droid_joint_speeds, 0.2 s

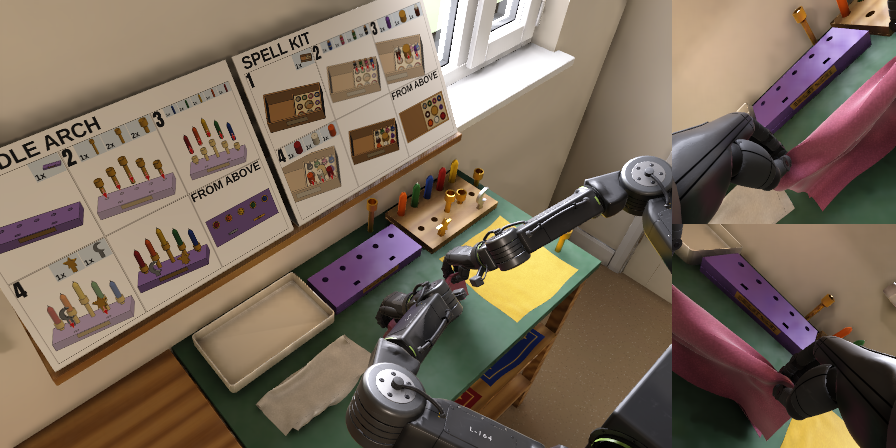R joints 104 33 -115 109 58 -63 88, 543 -88 86, -3 0 -100, 100 1 -3, 0, tips 15 41 100, 18 52 106, 4 48 104, -11 44 102, -23 45 92. L joints 105 33 -116 109 58 -63 88, 543 91 86, -3 0 -100, -100 0 3, 0, tips 14 -47 98, 13 -56 105, 3 -51 104, -10 -50 102, -24 -52 92. Torso joints 647. Base. Camera 118 633 1091, 53 -45 -72, -65 -76 0

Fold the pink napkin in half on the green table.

[-0.12, -0.08, 0.00, -0.27, 0.09, 0.12, -0.16, 1.00, 0.000, 0.000, 0.000, 0.000, 0.000, 0.000, 0.000, 0.000, 0.000, 0.000, 0.000, 0.000, 0.000, 0.000, 0.000, -0.13, -0.08, 0.00, -0.29, 0.09, 0.13, -0.18, 1.00, 0.000, 0.000, 0.000, 0.000, 0.000, 0.000, 0.000, 0.000, 0.000, 0.000, 0.000, 0.000, 0.000, 0.000, 0.000, 0.000, 0.000, 0.000, 0.00]
